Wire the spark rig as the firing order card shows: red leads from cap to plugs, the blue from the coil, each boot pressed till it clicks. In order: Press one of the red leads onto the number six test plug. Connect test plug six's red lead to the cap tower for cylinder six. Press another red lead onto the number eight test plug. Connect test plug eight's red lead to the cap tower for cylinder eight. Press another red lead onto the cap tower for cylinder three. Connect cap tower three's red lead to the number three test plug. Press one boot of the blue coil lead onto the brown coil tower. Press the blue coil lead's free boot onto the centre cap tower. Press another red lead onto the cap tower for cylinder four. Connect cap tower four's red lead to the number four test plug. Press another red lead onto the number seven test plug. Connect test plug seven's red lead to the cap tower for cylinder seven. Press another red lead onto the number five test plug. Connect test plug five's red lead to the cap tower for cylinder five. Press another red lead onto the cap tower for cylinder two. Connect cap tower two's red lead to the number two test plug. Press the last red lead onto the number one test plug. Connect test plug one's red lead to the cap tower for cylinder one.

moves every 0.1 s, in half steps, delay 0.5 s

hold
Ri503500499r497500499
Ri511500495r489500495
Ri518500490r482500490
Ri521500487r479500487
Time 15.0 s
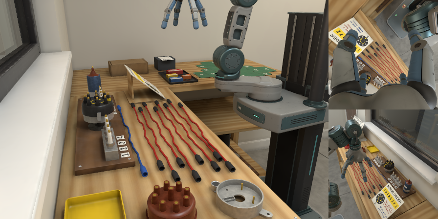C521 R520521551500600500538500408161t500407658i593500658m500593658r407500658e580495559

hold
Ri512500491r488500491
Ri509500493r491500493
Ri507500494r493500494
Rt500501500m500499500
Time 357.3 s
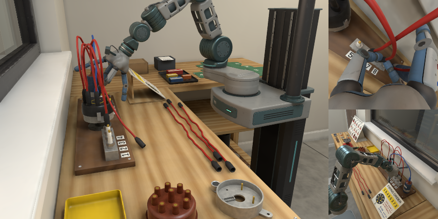C521 R434576522438576483474500597008t500485655i608500650m500513655r390500648e530489558

R502530499r504500503
Rr505500503
hold
hold
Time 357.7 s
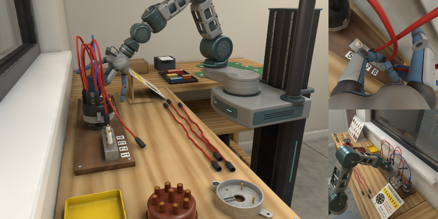C521 R434577522437575483474500597008t500486654i599500655m500513655r397500652e530490558

hold
R499512498501500497500
R499502498499500498500t500519489m500470478
R499500498t500507497m500489494
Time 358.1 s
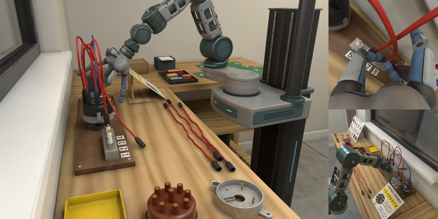C521 R434578522437575483474500597008t500486654i597500656m500513655r401500656e530490558

R499502498500500500500t500499500m500501500
R499502498t500498500m500502500
hold
hold
Rt500499500i502500499m500501500r498500499
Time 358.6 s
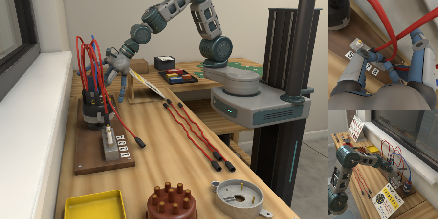C521 R434578522437576483474501597008t500486654i597500656m500513655r403500656e530490558

Rm500502500
Rt500498500
hold
hold
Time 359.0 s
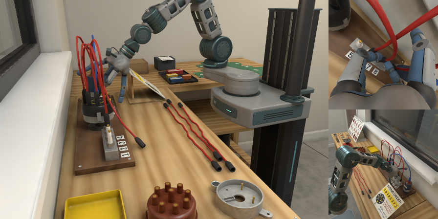C521 R434578522437575483474501597012t500484654i597500656m500515656r403500656e530490558

R501492502501500493500t500498501
R504480505503500488500m500502501
R515466508506500480500t500492503i525500483m500505502r476500484
R529456510509500472500t500497501i524500485m500498499r477500484
R542450513509502467500t500497502i516500490m500504501r486500490
R551450513510502464500i507500494m500503501r492500493
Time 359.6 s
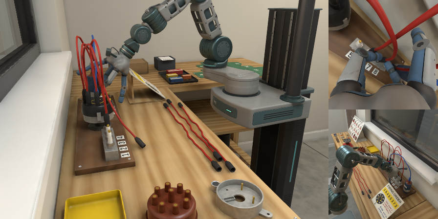C521 R434578522437576483474501597014t500484654i599500655m500516655r401500655e530490558

R559446516511502464500i504500497r495500496
R563444516511502464500t500499501m500502501
R571438519510502464500t500504498i501500499m500493497r500500501
R579434522508500470500t500501500i501500499m500501500r500500499
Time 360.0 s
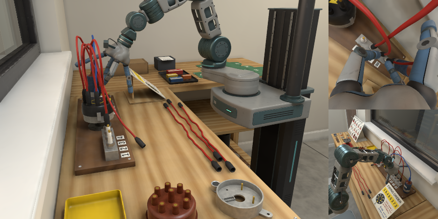C521 R439570524451586486474501597021t500478656i619500642m500518656r382500643e532488559

R589434524504498480500t500506497i499500500m500491496r501500501
R597440522t500511495i495500504m500484492r504500504
R608456517t500514493i493500506m500479488r507500506
R610476503501496497500t500494503i503500498m500508504r498500498
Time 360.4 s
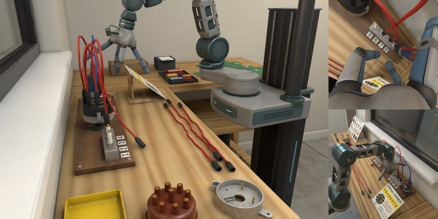C521 R452559527474596493476500597025t500477657i623500639m500521657r376500638e534486560

R585504459504480498500m500516508
R556526418506464499500t500491505
R534538400507450501500
R527534407508444503500
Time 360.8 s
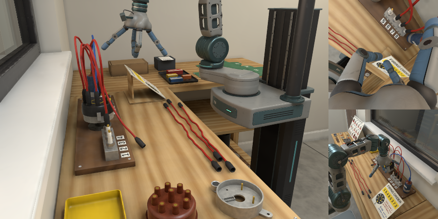C521 R472546532484599495475501597003t500487653i620500641m500509651r379500641e544483564

R524530420509442505500
R519528424509442505500
R517526430509442505500
R517522434508442507500
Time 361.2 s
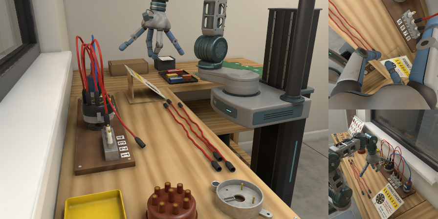C521 R487548521485599495458498591022t500479657i623500639m500520657r376500638e554483569

R516522437508442507500
R515522439511442508500
R516522441511444508500
R516520441511444508500
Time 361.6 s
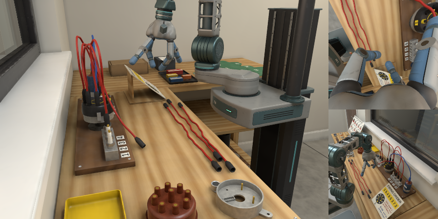C521 R492554503484599496424490564023t500479658i624500638m500521657r376500638e547483563

R515520444511444510500
R514520442512444512500
R513518439514444511500
R512516437514444511500e495510443
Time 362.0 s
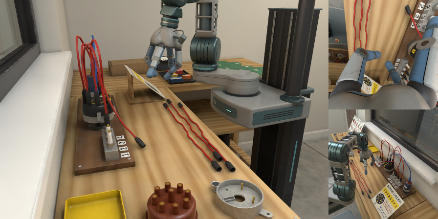C521 R495559490480598495405482525023t500479658i624500638m500521657r376500638e542483555

R507516432516446510500
R507514430519446511500
R502514417521446512500
R499512410523450511500
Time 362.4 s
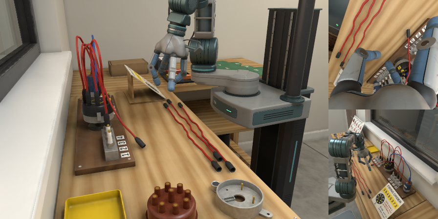C521 R498563477475597495405475483023t500479658i624500638m500521657r376500638e539483546

R495508405524456508500
R489504399524462504500
R489504392523468498500
R488504391521476492500
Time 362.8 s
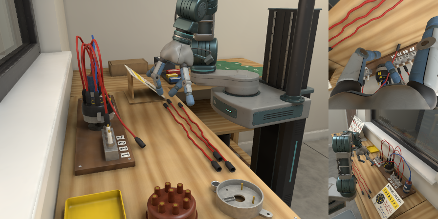C521 R500567462470595497422473443023t500479658i624500638m500521657r376500638e537486532

R486504396514484487500
R487502404505492482500
R486500416499500480500
R485502423495504480500
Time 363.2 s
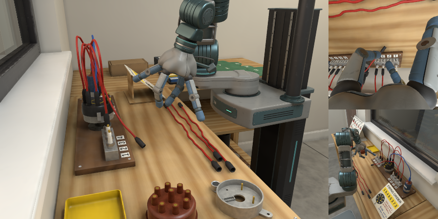C521 R498568442466594504445483418023t500479658i624500638m500521657r376500638e536490507

R482508431493506481500
R475512448494508483500
R463526473495506489500
R452538496
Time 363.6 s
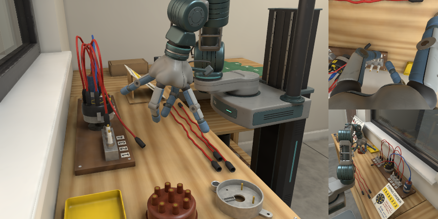C521 R496569420477597509452497412023t500479658i624500638m500521657r376500638e535498479

R449540518e456546514
R458536524
R470530521
R476522518
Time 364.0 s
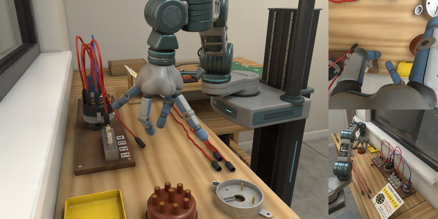C521 R492571407491599506448501414023t500479658i624500638m500521657r376500638e532506463

R486512509
hold
hold
R499498503
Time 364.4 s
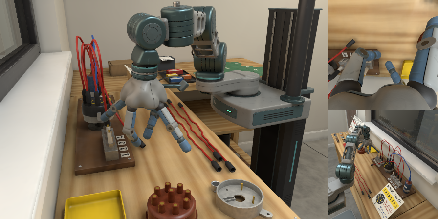C521 R483580410491599505448500415023t500479658i624500638m500521657r376500638e524515464

R502498504
R511496510499502498500
R523492520498504496500
R535486536497504495500
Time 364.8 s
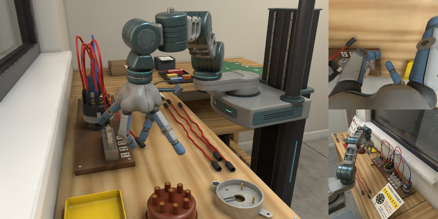C521 R481582412491599505448500415023t500479658i624500638m500521657r376500638e521519467

R543486548495504494500
R537494564498504496500
R522506578
R505518580504500505500
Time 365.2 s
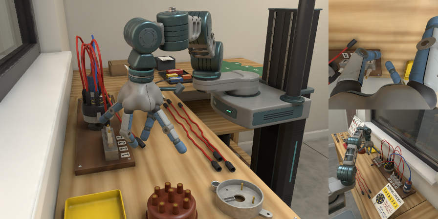C521 R482581413492600505447500415023t500479658i624500638m500521657r376500638e521518468

R488532577507500505500
R469546557506500504500
R456554539
R456556532
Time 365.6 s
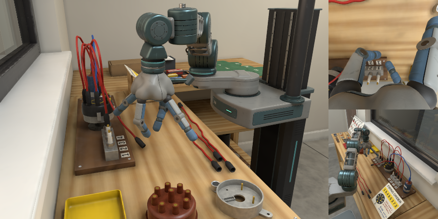C521 R490579425494600503445499417023t500479658i624500638m500521657r376500638e523520480

R465552530e486556518
R475540523e490544511
R485528514e495532507
R488518508
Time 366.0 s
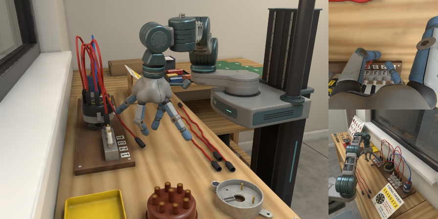C521 R486587439491599506444500417023t500479658i624500638m500521657r376500638e524524492

R494512505
R496506502
hold
hold
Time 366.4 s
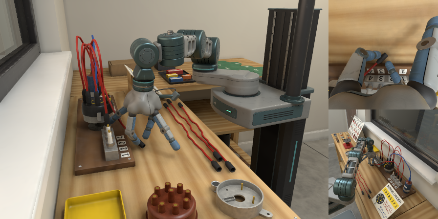C521 R479597444491599506445500417023t500479658i624500638m500521657r376500638e521534495

hold
R499500503
R497500504498498501500t500505500m500496500
hold
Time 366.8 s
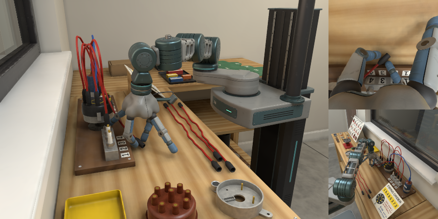C521 R478599445491599506445500417023t500479658i624500638m500521657r376500638e520537496

Rt500506500m500496500
Rt500506500m500496500
Rt500506500m500496500
Rt500503499m500496499
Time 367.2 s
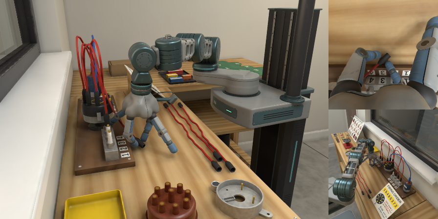C521 R478599445491599506445500417023t500479658i624500638m500521657r376500638e520537496

Rt500509495i498500502m500487494r504500504
Rt500514492i494500505m500479489r507500506
Rt500515491i493500506m500476486
Ri493500506m500477487r507500505
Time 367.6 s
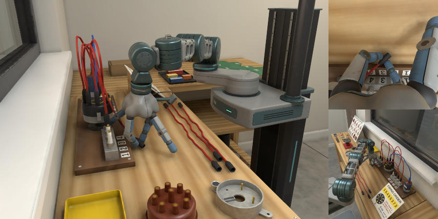C521 R478599445491599505445499416012t500486658i624500638m500517658r376500638e521538497

Ri493500505r507500505
Ri493500505r507500505
Ri493500505r507500505
R502498499i493500505r507500505
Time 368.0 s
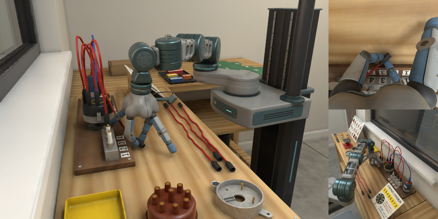C521 R478599445491599505445499416009t500488657i620500642m500516658r380500642e520538497

R510484493i493500504r507500504
R521468488i496500502r507500504
R539452475i498500501r507500504
R554440465i496500502r507500504
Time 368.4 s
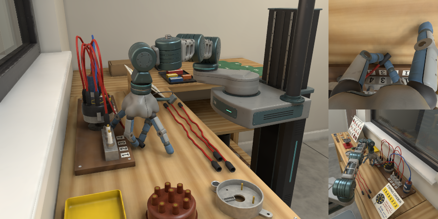C521 R478599445491599505445499416009t500488657i612500648m500516658r388500647e520538497

R566432457
R570430456
R571426457i496500502
R566424466503500501500
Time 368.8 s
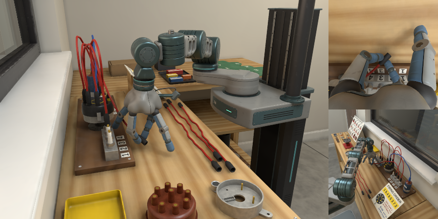C521 R481595444491599505445499416009t500488657i605500652m500516658r396500652e522534496

R531438510506494508500
R493458554508484516500
R474470576508472525500
R473478573509460533500
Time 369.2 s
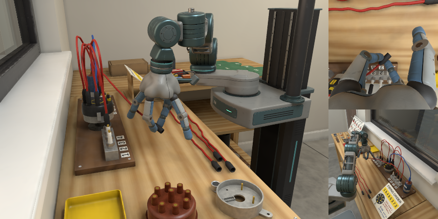C521 R494580435491599505445499416009t500488657i601500654m500516658r401500656e527521491

R478484561508454536500e533474579
R478486555507452534500
R479486554505452533500
R481488549505452533500
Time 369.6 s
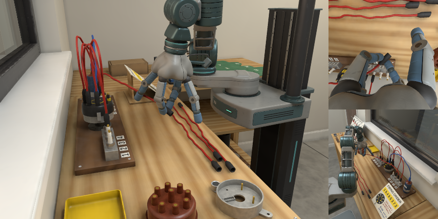C521 R499568439482598507452498412009t500488657i599500655m500516658r402500656e533505492

R483488548502452532500e523456600
R482486551501450530500e512448605
R478486557499450531500e506450610
R476486565498452532500e502460612
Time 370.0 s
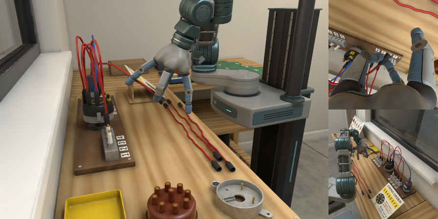C521 R493564452457590502485495401009t500488657i599500656m500516658r402500656e539499509

R471484574496456533500e504472615
R467482580494462534500
R464480588493470532500
R460478592492478530500e544498597
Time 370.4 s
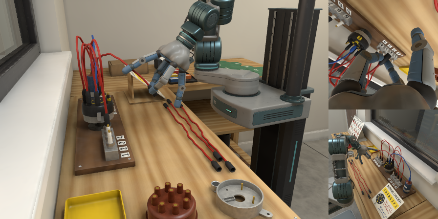C521 R489561462439577484522497403009t500488657i599500656m500516658r402500656e544490531

R449478593491490528500e557500568
R443480585492502524500e551500533
R433494550495504513500e518502496
R425508514498502505500
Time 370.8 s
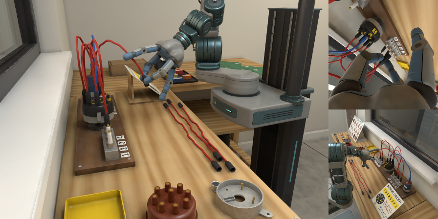C521 R482557477430560461551503414009t500489657i599500656m500516658r402500656e546483555

R423518488
R429522476
R435522471
R437522470
